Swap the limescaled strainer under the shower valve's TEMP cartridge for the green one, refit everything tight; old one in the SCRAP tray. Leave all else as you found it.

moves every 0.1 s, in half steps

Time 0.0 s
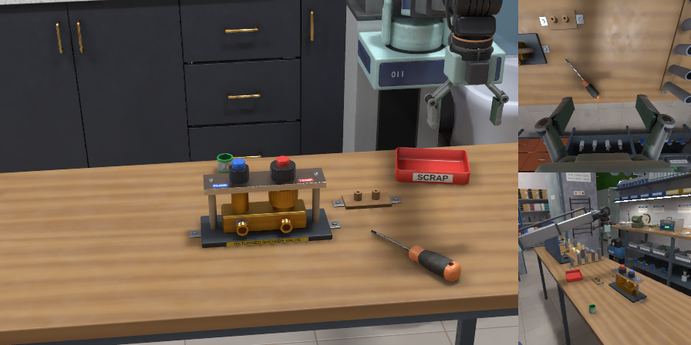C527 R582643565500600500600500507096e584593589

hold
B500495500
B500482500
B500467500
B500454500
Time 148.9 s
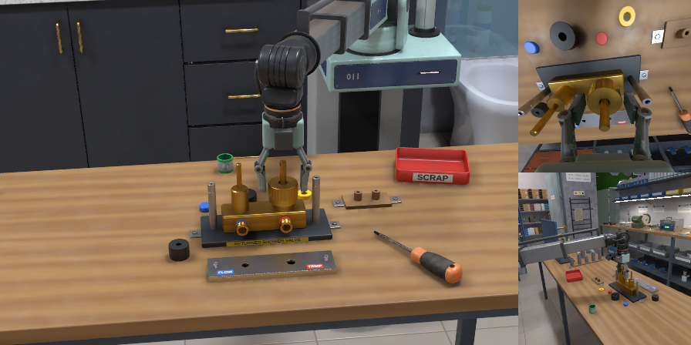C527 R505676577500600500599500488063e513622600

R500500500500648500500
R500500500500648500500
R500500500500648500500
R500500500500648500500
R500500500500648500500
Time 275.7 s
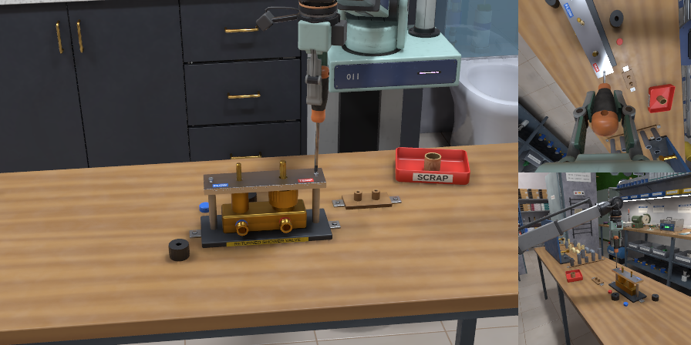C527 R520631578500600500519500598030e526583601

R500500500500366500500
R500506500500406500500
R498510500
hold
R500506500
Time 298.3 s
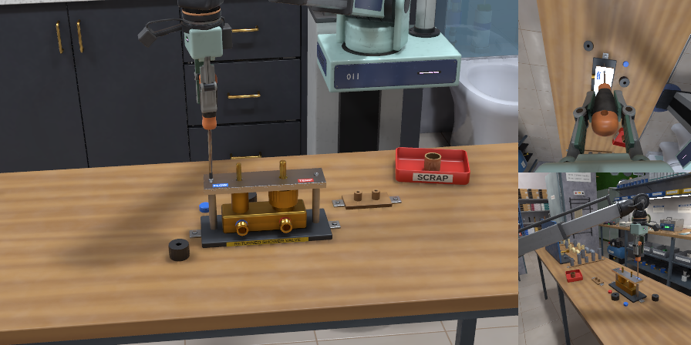C527 R472632575500600500476500597030e483583596

R500506500500596500500
R500506500500632500500
R500506500500642500500
R500506500500644500500
R502506500500644500500
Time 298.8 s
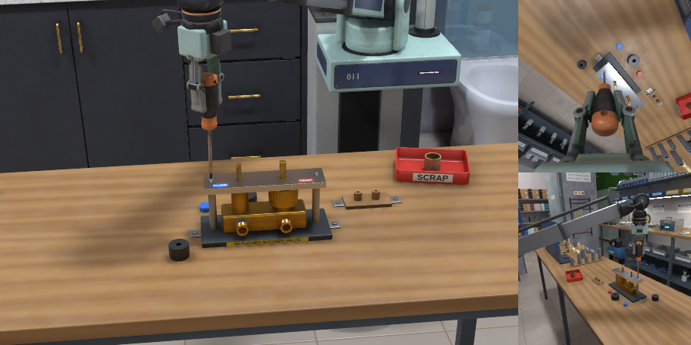C527 R473632575500600500567500575030e483583596

R502506500500644500500
R502506500500644500500
R502506500500644500500
R500506498500644500500
R500506498500644500500
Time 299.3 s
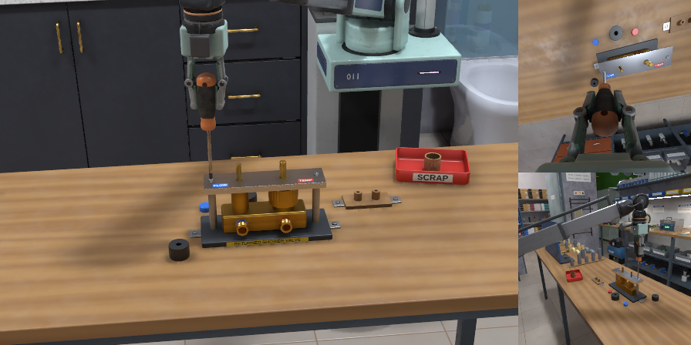C527 R473632575499600500597500477030e484583596

R500506498500644498500
R500506498500644498500
R500506498500644500500
R500506498500644500500
R500506498500644500500
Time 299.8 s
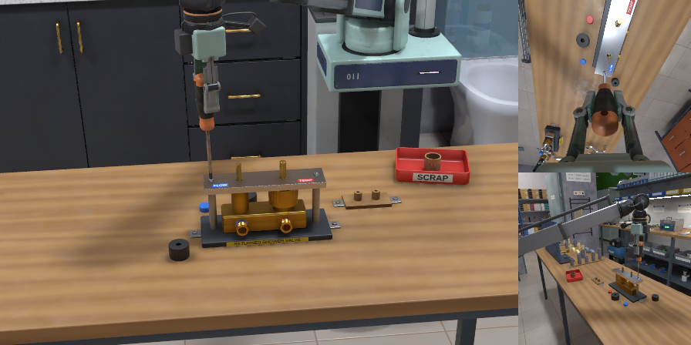C527 R473632574499600500527500404030e484583596

R500506498500644498500
R500506498500644498500
R500506500500644500500
R500506500500644500500
R498506500498644500500
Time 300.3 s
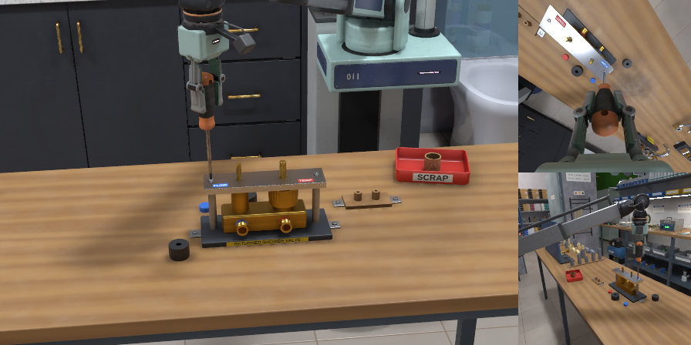C527 R473632574499600500428500430030e484583595

R498504500498636498500
R498500500500598498500
R500496498500544500500
R502494498500472500500
R502494500500412500500
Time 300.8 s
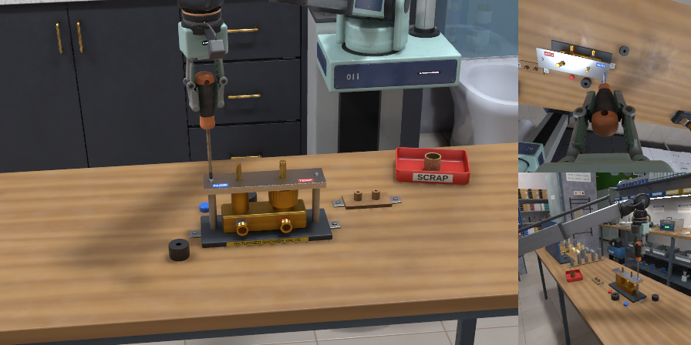C527 R473632574500600500408500462030e483582595

R502496500498376500500
R500500502500362500500
R500500502500360500500
R500500502502358500500
R502500500500358500500
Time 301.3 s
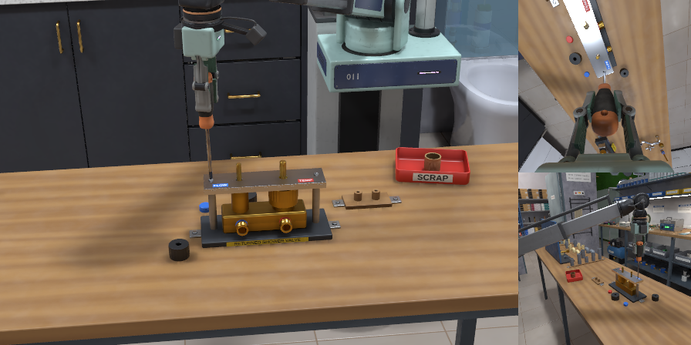C527 R473631574500600500475500403030e483582596

R502498500500358500500
R502498500500358500500
R500500502500360500500
R500500502502360500500
R498500502500358500500
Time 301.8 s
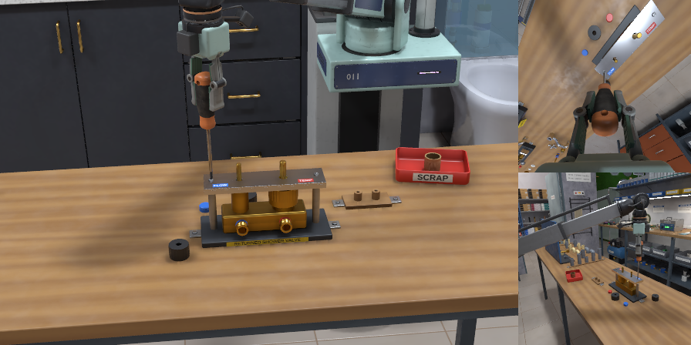C527 R473631575500600500580500440030e483582596

R498500502500358500500
R498500502500358500500
R500500500500358500500
R500500500500358502500
R498498500500358500500
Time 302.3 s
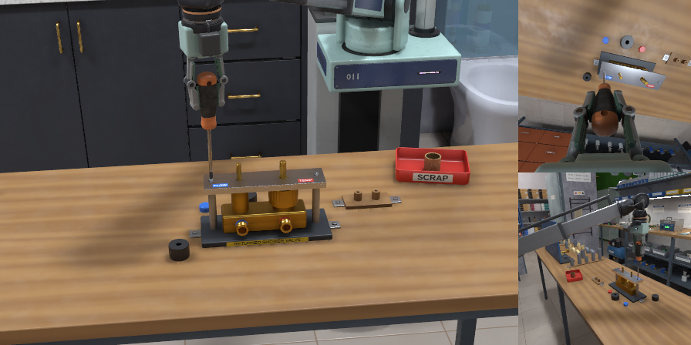C527 R473631575500600500591500541030e483582596

R498498500500360500500
R498498500500360500500
R500500500500358500500
R500500500500358500500
R500502498500366500500
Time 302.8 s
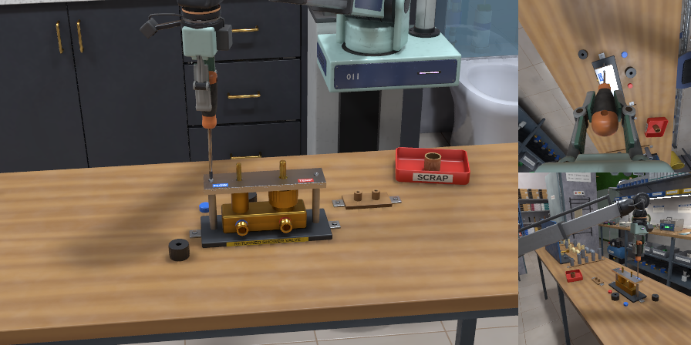C527 R472631575500600500508500600030e483582596

R500506498500406500500
R500510500
R500508500500484500500
hold
hold
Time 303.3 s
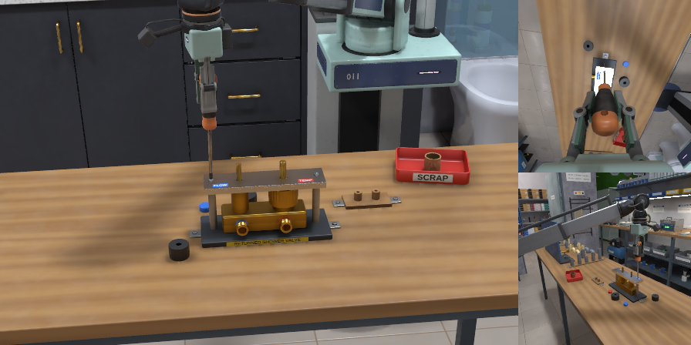C527 R472632575500600500476500597030e483583596

hold
R500506500500548500500
R500506502500596500500
R500506502500632500500
R500506502500642500500
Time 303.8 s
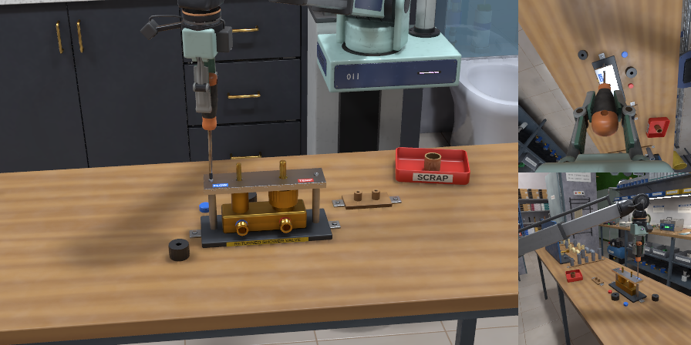C527 R472632575500600500530500595030e483583596

R500506500500644500500
R502506500500644500500
R502506500500644500500
R502506500500644500500
R500506498500644500500
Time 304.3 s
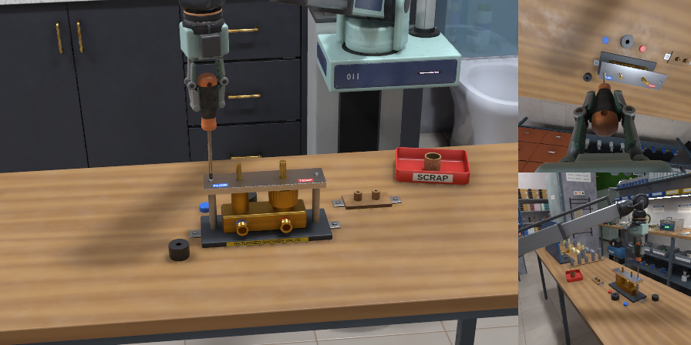C527 R473632575499600500598501520030e484583596

R500506498500644498500
R500506498500644498500
R500506498500644500500
R500506498500644500500
R500506498500644500500
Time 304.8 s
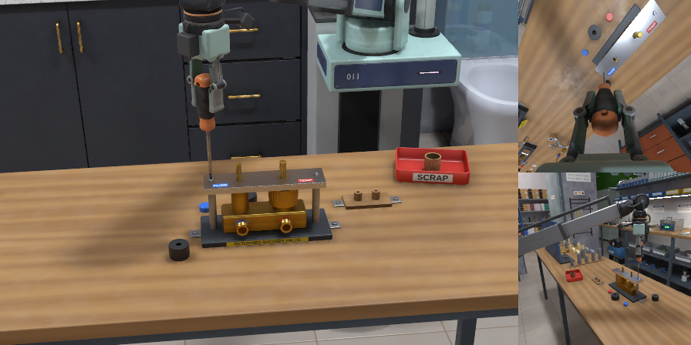C527 R473632575499600500564500423030e484583596

R500506498500644498500
R500506498500644498500
R500506498500644500500
R500506500500644500500
R500506500500644500500
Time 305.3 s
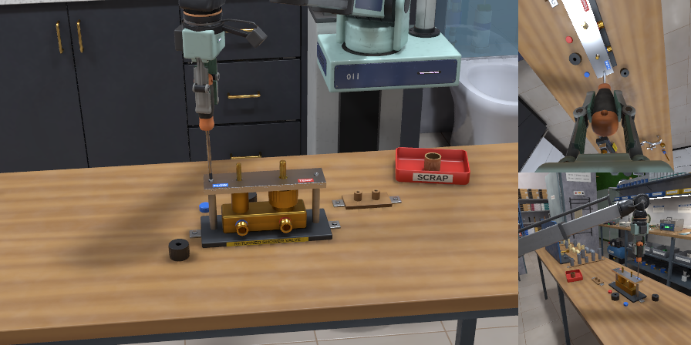C527 R473632574499600500474500404030e484583595

R498506500498644498500
R498506500500644498500
R498504500500636498500
R500500498500596500500
R500496500500544500500
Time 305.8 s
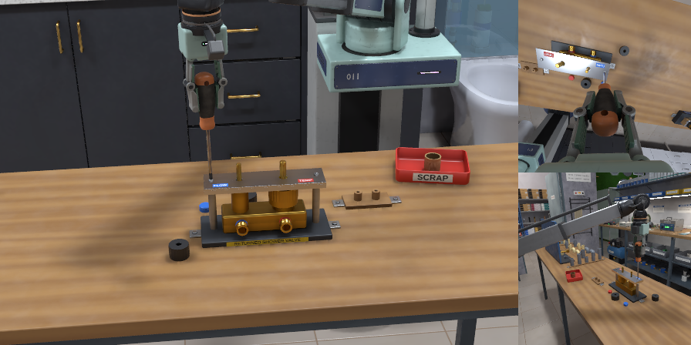C527 R472632574500600500404500472030e483583596

R502494500500472500500
R502494500500412500500
R502496500500376500500
R500500500500362500500
R500500500500360500500
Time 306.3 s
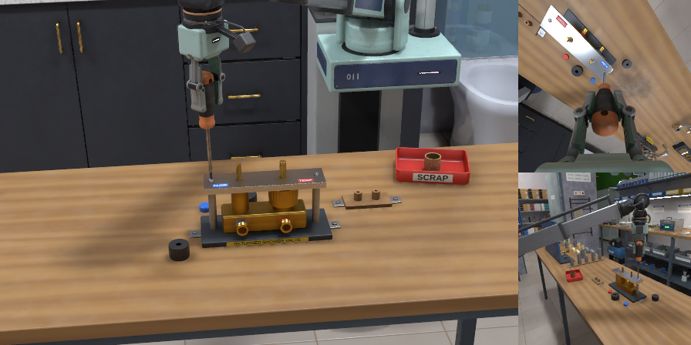C527 R473632574500600500437500422030e484582596

R500500502500358500500
R502500502500358500500
R502498502500358500500
R500498502502358500500
R500500500502358500500
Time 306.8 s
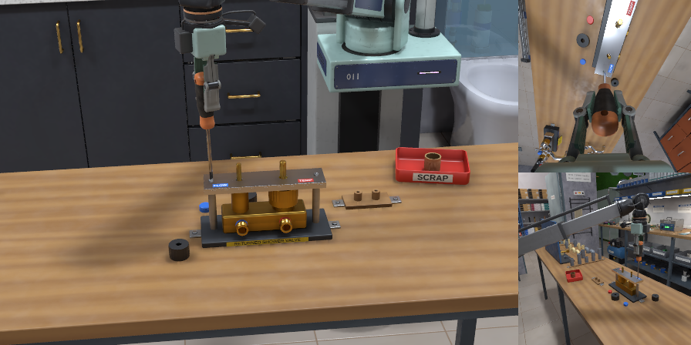C527 R473631575500600500548500412030e484582596

R500500500502360500500
R500500500500360500500
R500498502500358500500
R498500502500358500500
R498500502500358500500
